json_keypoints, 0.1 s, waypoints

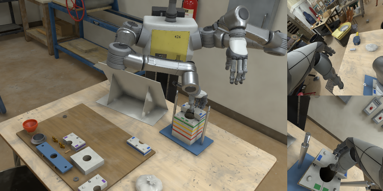R 459 122 172, -1 2 -100, -71 71 2, 25, tips 15 29 134, 25 70 135, 7 71 136, -11 71 131. L 621 195 463, 0 0 -100, -100 0 0, 104, tips 9 10 133, 25 -112 135, 6 -113 135, -11 -113 131. Base. Camera 1613 -204 953, -85 4 -52, 2 100 6
{"right": {"points": [459.8, 120.6, 292.3, 474.5, 106.4, 171.9, 442.5, 138.4, 172.8], "thumb": [15.0, 29.0, 133.9], "index": [25.1, 70.2, 135.0], "middle": [6.5, 70.7, 135.6], "ring": [-10.9, 71.5, 131.0]}, "left": {"points": [621.4, 194.7, 583.0, 559.3, 194.7, 463.1, 683.0, 194.7, 462.8], "thumb": [8.8, 10.0, 133.1], "index": [24.9, -112.5, 134.8], "middle": [6.5, -112.6, 135.3], "ring": [-11.3, -113.3, 131.3]}, "base": [0.0, 0.0, 0.000]}

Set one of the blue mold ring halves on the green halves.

{"right": {"points": [459.7, 120.6, 284.3, 469.6, 111.4, 164.1, 447.5, 133.4, 164.6], "thumb": [15.0, 50.0, 127.9], "index": [23.6, 59.6, 131.4], "middle": [6.5, 62.3, 132.7], "ring": [-11.0, 69.4, 130.5]}, "left": {"points": [621.4, 195.8, 583.3, 559.4, 195.9, 463.4, 683.1, 195.8, 463.3]}, "base": [0.0, -0.1, 0.000]}
